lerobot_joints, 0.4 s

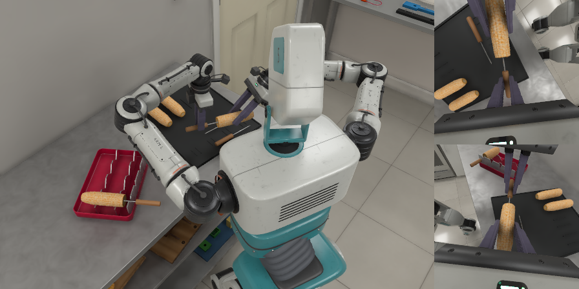R joints 90 51 -90 106 -65 55 -38, 464 -62 117, 5 67 -74, 100 -9 -2, 40. L joints 109 19 -101 87 106 -89 -28, 475 70 127, 1 6 -100, -100 8 0, 15. Torso joints 330. Base. Camera -488 435 1134, 62 -28 -73, -42 -91 -2
{"right_j1.pos": 90.4, "right_j2.pos": 50.8, "right_j3.pos": -89.6, "right_j4.pos": 105.5, "right_j5.pos": -64.5, "right_j6.pos": 55.3, "right_j7.pos": -37.6, "right_grip.pos": 31, "left_j1.pos": 108.8, "left_j2.pos": 18.7, "left_j3.pos": -100.8, "left_j4.pos": 87.3, "left_j5.pos": 106.2, "left_j6.pos": -89.4, "left_j7.pos": -28.2, "left_grip.pos": 12, "t1.pos": 329.7, "forward.pos": 0.0, "left.pos": 0.0, "turn_left.pos": 0.0}

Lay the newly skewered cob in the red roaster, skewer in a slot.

{"right_j1.pos": 89.5, "right_j2.pos": 49.6, "right_j3.pos": -89.3, "right_j4.pos": 106.2, "right_j5.pos": -64.6, "right_j6.pos": 51.9, "right_j7.pos": -37.0, "right_grip.pos": 28, "left_j1.pos": 108.9, "left_j2.pos": 24.3, "left_j3.pos": -101.0, "left_j4.pos": 90.6, "left_j5.pos": 107.1, "left_j6.pos": -87.0, "left_j7.pos": -31.1, "left_grip.pos": 0, "t1.pos": 330.5, "forward.pos": 0.0, "left.pos": 0.1, "turn_left.pos": 0.0}
